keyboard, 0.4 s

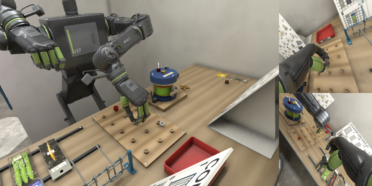R -279 172 467, 0 100 0, 92 0 -40, 13, tips 18 27 106, 18 67 108, 6 43 74, -10 40 66, -22 39 60. L -36 342 426, 0 100 0, -85 0 53, 7, tips 16 -35 123, 24 -58 125, 6 -58 125, -10 -42 57, -22 -42 52. Base. Camera 408, -3 49 87, 100 7 0

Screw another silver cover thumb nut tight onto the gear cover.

R> f1 L> d38 r66 w45 k1 q29 x7
